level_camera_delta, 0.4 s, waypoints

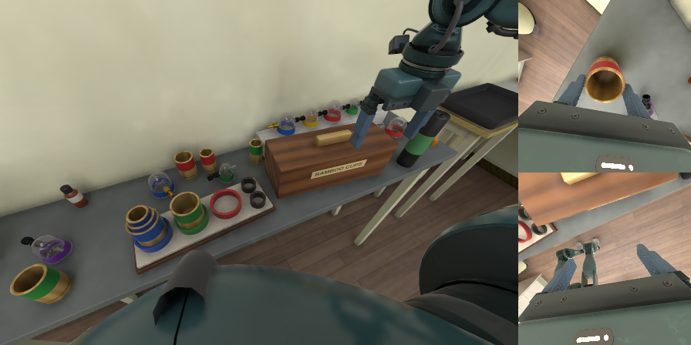R 243 241 318, 0 100 0, 97 0 24, 110. L -635 418 143, 0 100 0, 67 0 74, 67. Base. Camera 493, 0 74 68, 100 0 0

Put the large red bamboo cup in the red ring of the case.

R500500500500500500500 L500496500500500500492 B500500500
